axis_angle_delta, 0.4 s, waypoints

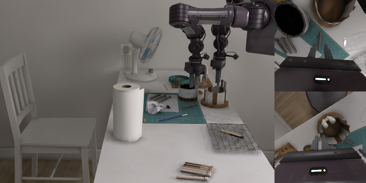R 322 -41 118, 1 0 -100, -21 98 0, 12. L 379 128 117, 1 0 -100, -95 31 -1, 26. Base. Camera -503 1811 687, 57 -76 -31, -80 -60 0

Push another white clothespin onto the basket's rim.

right position: -0.1 -0.1 -2.6; rotation: -0.23 0.65 -0.72 0.3; gripper: 0.0
left position: 0.0 0.0 0.0; rotation: 0.86 -0.51 0.07 0.1
base: 0.0 0.0 0.0
